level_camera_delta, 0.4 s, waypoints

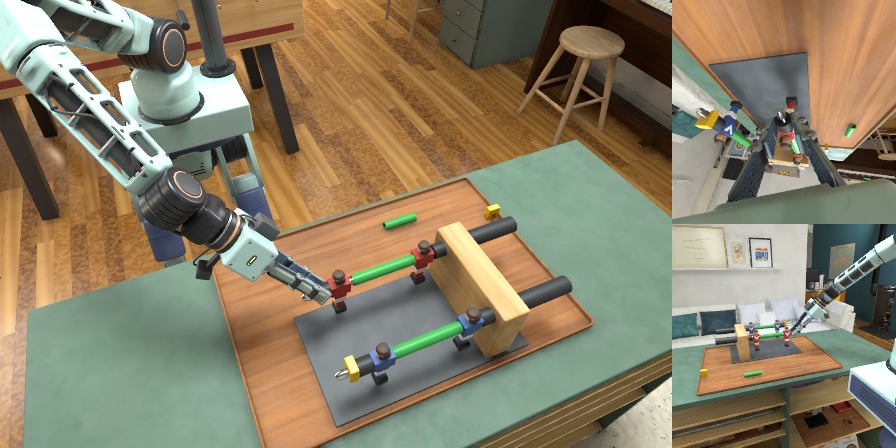R -47 659 440, 65 76 -1, -36 31 88, 26. Base. Camera 1592, -1 75 66, 100 2 0

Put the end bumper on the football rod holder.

R508500504500500500490 B500500500
